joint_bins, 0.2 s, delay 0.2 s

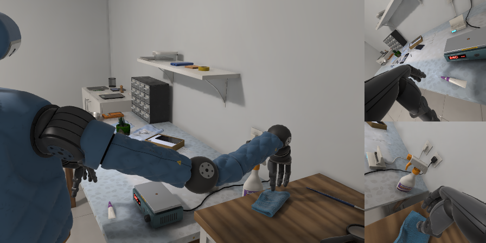R joints 41 60 5 51 52 -74 -25, 483 -736 191, -10 -3 -99, 97 -22 -10, 32, tips 17 23 123, 26 71 124, 6 71 125, -15 71 121. L joints 20 -6 -60 116 -23 -109 50, 358 -58 125, 0 0 -100, -100 0 0, 96, tips 17 13 122, 29 -106 123, 6 -107 125, -18 -107 121. Torso joints 365. Camera -490 -667 692, 92 26 -30, 28 -96 3

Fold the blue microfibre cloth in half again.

128 128 128 126 124 130 135 85 128 128 128 128 128 128 128 128 128 128 128 128 128 128 128 128 128 128 128 255 128 128 128 128 128 128 128 128 128 128 128 128 128
